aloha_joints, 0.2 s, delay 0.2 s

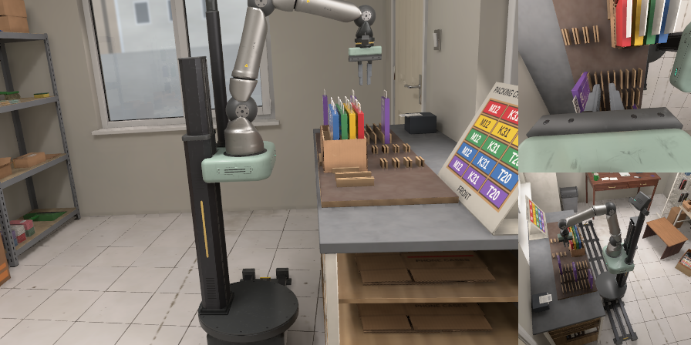R joints -11 10 -7 98 1 73 93, 491 37 1118, -1 0 -100, -100 -1 1, 16. Torso joints 497. Base. Camera 317 -1680 1251, -13 96 -25, 99 12 -7
[-0.198, 0.167, -0.130, 1.717, 0.021, 1.268, 1.621, 0.14, 0.497, 0.000, 0.000, 0.000]

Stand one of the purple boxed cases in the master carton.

[-0.257, 0.361, -0.095, 1.487, 0.035, 1.297, 1.716, 0.14, 0.497, 0.000, 0.000, 0.000]
